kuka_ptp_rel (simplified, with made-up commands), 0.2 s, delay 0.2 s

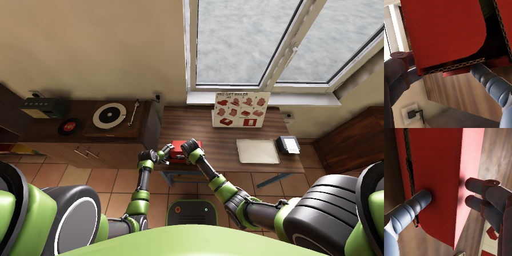R joints -36 2 87 3 -95 30, 458 16 141, 54 6 -84, 83 10 54, 40, tips 0 -29 146, 12 28 146, -12 28 147. L joints 5 -10 87 13 -65 -49, 488 149 113, 65 -54 -54, -42 34 -84, 54, tips 0 36 146, 12 -34 147, -12 -35 146. Torso joints 800. Base. Head 0 58. Camera 98 0 1032, 53 0 -85, 0 -100 0

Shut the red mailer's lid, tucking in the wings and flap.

R: PTP_REL {A1 0.03, A2 0.34, A3 -2.27, A4 0.00, A5 1.92, A6 -0.14}
R: GRIP(39.9)
L: GRIP(70.7)
L: SET_index({index_x 0.0, index_y -2.3, index_z -0.3})
